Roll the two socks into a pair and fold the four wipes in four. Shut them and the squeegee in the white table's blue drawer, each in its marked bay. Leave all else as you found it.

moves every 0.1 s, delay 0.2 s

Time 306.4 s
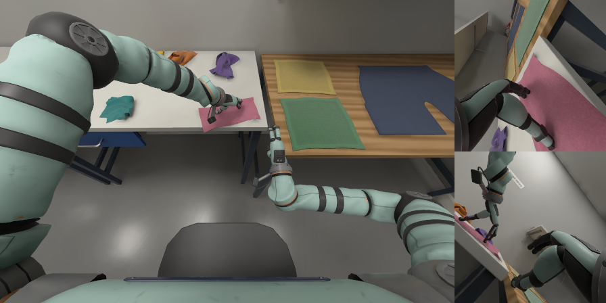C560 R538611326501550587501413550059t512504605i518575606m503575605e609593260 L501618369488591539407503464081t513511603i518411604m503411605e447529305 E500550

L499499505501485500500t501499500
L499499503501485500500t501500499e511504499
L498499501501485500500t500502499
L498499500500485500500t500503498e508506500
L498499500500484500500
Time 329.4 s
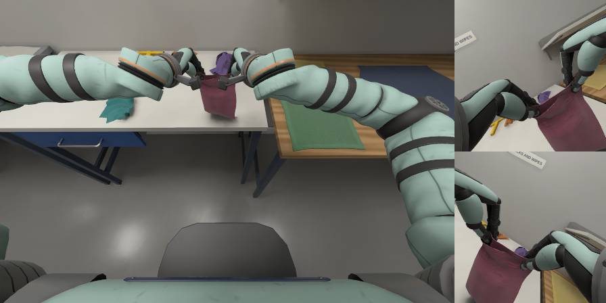C560 R502565350466585541501457590000t511532606i517542605m504542607e589557297 L480565350535585540499543410000t514465605i520457606m503461606e394535289 E500550

R498489497 L498489497
R500496498499500500500 L500496498499500501500
hold
hold
L500498499
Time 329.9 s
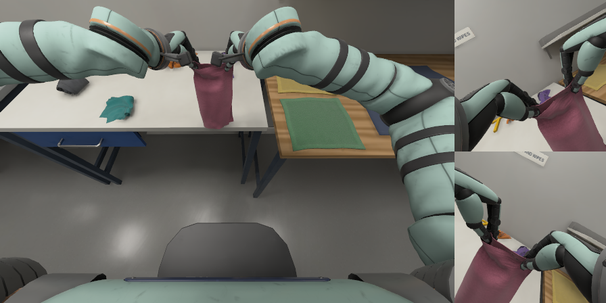C560 R500558348466587535501463593000t511532606i517542605m504542607e586549300 L479558348534587535499537407000t514465605i520457606m503461606e392527286 E500550

hold
hold
R501498498
hold
hold
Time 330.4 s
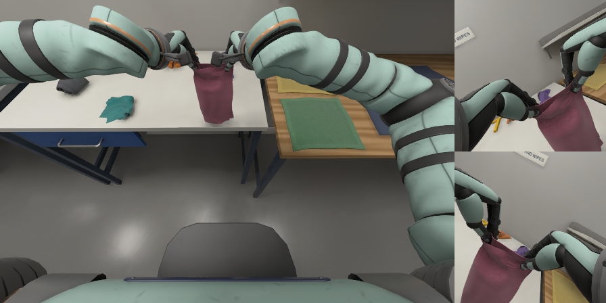C560 R500558348466587535501463593000t511532606i517542605m504542607e586549300 L479558348534587535499537407000t514465605i520457606m503461606e392527286 E500550

R501499499
hold
hold
hold
hold
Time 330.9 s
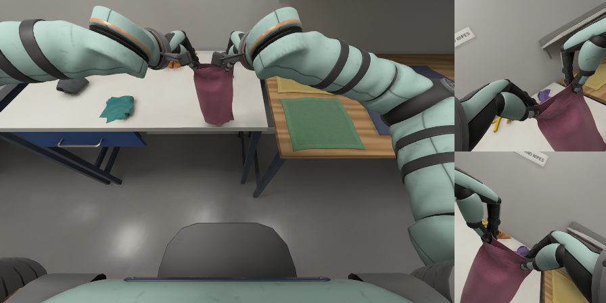C560 R500558348466587535501463593000t511532606i517542605m504542607e586549300 L479558348534587535499537407000t514465605i520457606m503461606e392527286 E500550

hold
hold
hold
hold
R501499489502500500500 L500499489501500500500e499498498
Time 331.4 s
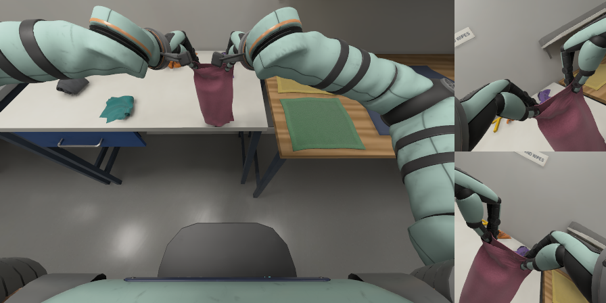C560 R500558348466587535501463593000t511532606i517542605m504542607e586549300 L479558348534587535499537407000t514465605i520457606m503461606e392527286 E500550

R501501478503500500500 L500501478503500500500e494500495
R501505474504500500500 L501505474505500500500e494503496
R500511476505500500500 L500511476505500500500
R500520485504500500500 L500520485504500500500
R500526495503500500500 L501526495503500500500
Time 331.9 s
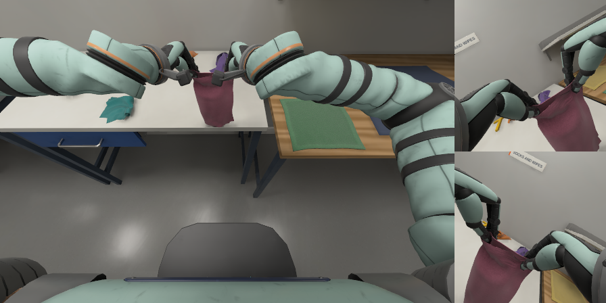C560 R500560340466585540501458591000t511533606i517542605m504542607e588550299 L479560340534585540499542409000t514465605i520457606m503461606e391527285 E500550

R501522504 L501522504
R501514511499500500500 L500514511499500500500
R501507521497500500500e500497500 L500507521497500500500
R501504530496500500500e499493502 L500504530496500500500
R501505531496500500500 L500505531496500500500
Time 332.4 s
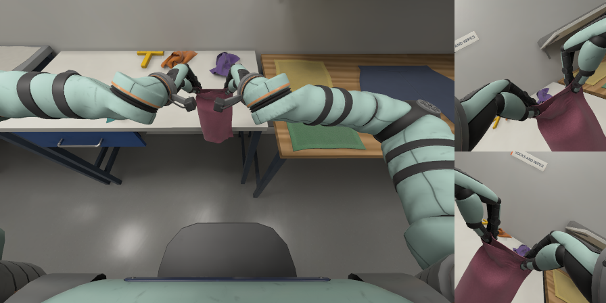C560 R500571341466584542501456590000t511532606i517542605m504542607e589559297 L479571342534584541499544410000t514465605i520457606m503461606e390535286 E500550

R501509528496500500500 L500509528496500500500
R501513525496500500500 L500513525496500500500e509506508
R500518522496500500500 L500518522497500500500e509507508
R500520520497500500500 L500520520497500500500
R501521520498500500500 L500520520
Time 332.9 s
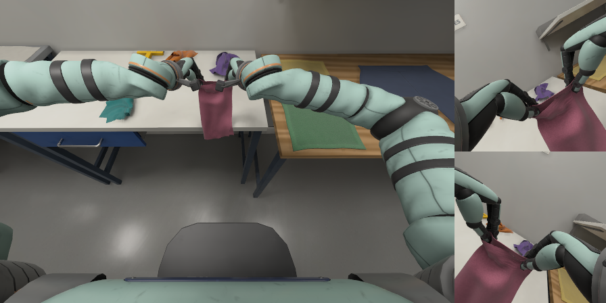C560 R500577357466587535501463593000t511533606i517542605m504542607e587558298 L479577357534587534499537407000t514465605i520457606m503461606e395537290 E500550

R501521520 L500521520499500500500
R501519519 L500520518
R501515514 L500515514
R501510509 L500509509
R500504503 L500504503
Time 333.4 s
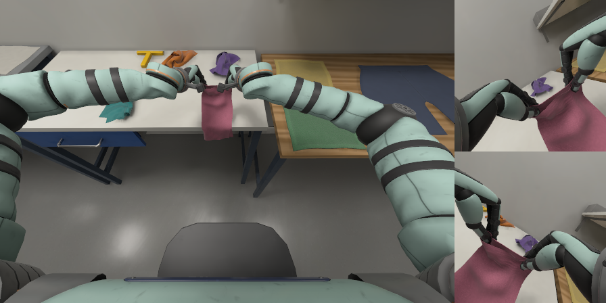C560 R501589368466588532501466594000t511533606i517542605m504542607e583562298 L479590368534589531499534406000t514465605i520457606m503461606e400544294 E500550

R500500499
hold
hold
hold
hold
R501499504e497496502 L500500503
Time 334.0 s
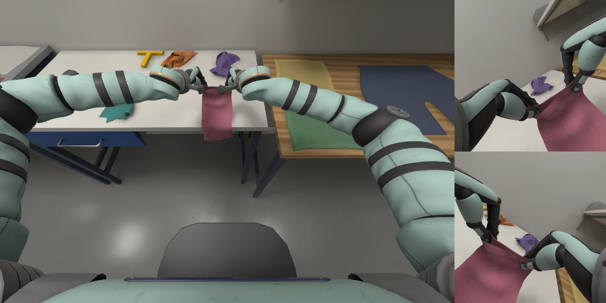C560 R501592370466588533501466594000t511533606i517542605m504542607e582564299 L479592370534588532499534406000t514465605i520457606m503461606e401546295 E500550

R501501508 L500501508
R500502513 L500502513
R501503516 L500503516
R501503517 L500503518e513500507
R500502517 L500502517
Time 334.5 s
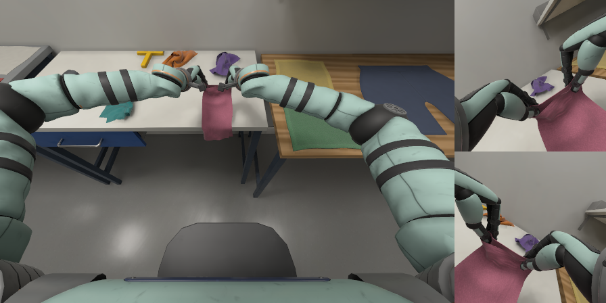C560 R501593375466588532501466594000t511533606i517542605m504542607e580563299 L479593375534588532499534406000t514465605i520457606m503461606e403547296 E500550

R501500513 L500500513
R501499508 L500499508
L500498503
R501498500
hold
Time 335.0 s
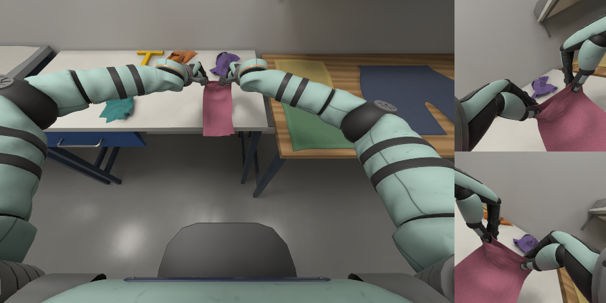C560 R501595382466588532501466594000t511533606i517542605m504542607e576562301 L479595383534588532499534406000t514465605i520457606m503461606e408547298 E500550

hold
L500499499
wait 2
R500499492502500500500 L500499492502500500500
R501500485505500500500 L500499485505500500500
R501501479508500500500 L501499478508500500500
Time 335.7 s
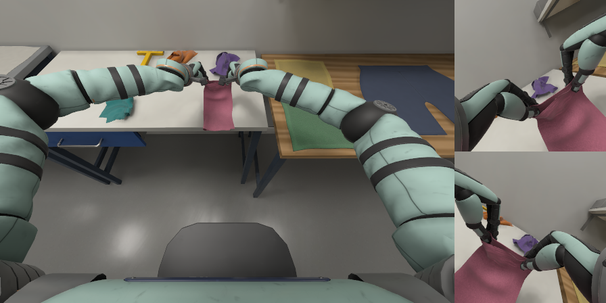C560 R501595382466588533501466594000t511533606i517542605m504542607e575562301 L479595383534588532499534406000t514465605i520457606m503461606e409547299 E500550

R501502474509500500500e513516491 L501501474510500500500
R502505473511500500500e513519489 L501505474512500500500
R502508474513500500500e510525486 L501508474513500500500
R501511475514500500500e508528484 L501511475514500500500
R501513476515500500500e507528483 L502513475514501499500
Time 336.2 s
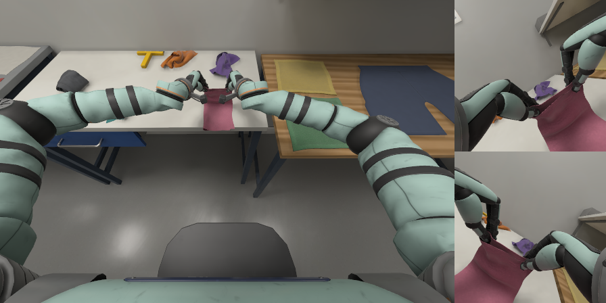C560 R501596372467582546501452588000t511533606i517542605m504542607e582571296 L479596372534582545499549413000t514465605i520457606m503461606e401557294 E500550

R502514476515500500500 L502514476515501500500
R501515476515499500500 L501514477516500500500e498532485
R501516478515500500500 L501516477515500500500e500530485
R502517479515500500500 L501517478515500500500e502529484
R501517479515500500500 L500517479515500500500e504528484
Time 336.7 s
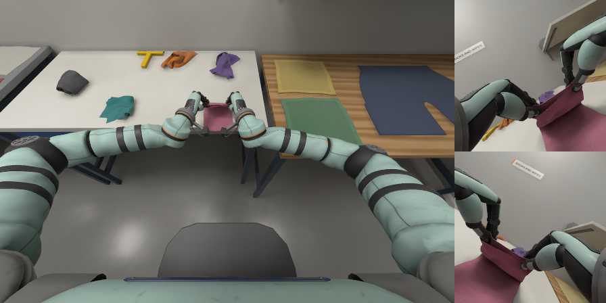C560 R502603359466567566500430571000t511532606i517541605m504542607e586586287 L480603360534567566499571429000t513465605i520457606m503461606e397574286 E500550

R500517480515500500500 L500517480515500500500e505525486
R500514484512500500500 L500514484512500500500
R500510489508500500500 L501509489508501500500
R501504494504500500500 L500504494
R501500498 L500500498501500500500
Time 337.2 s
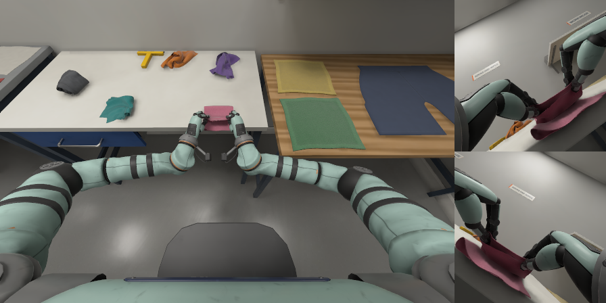C560 R502612350467547582500413550000t511532606i517541605m504542607e585597278 L480612350534547581500587450000t513465605i519458606m503461606e399588278 E500550

L500499499
hold
R500499499 L500499498
R500503495 L500502495
R501506492 L500506492
